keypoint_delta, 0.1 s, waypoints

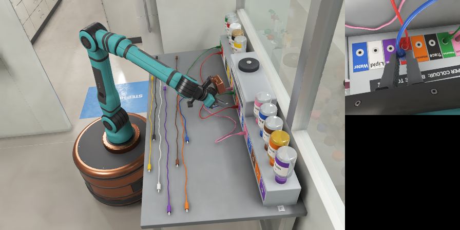R 131 929 1059, 71 68 20, -26 -1 96, 13. Camera 1031, -8 68 73, 99 11 0

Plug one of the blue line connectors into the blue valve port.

R516516439500499484513500460
